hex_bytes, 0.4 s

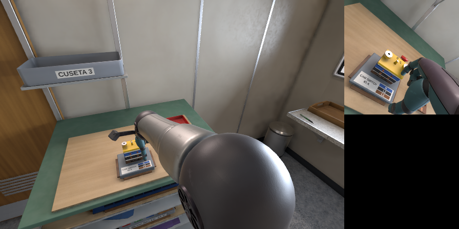R -123 494 491, 0 100 0, -35 0 94, 50, tips 15 0 124, 16 87 126, 6 43 74, -10 40 66, -21 39 59. Base. Camera 625, 0 55 84, 100 0 0

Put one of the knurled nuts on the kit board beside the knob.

77A9397FB8008008007478008008007F381E7FD800800800800800800800800800800800800
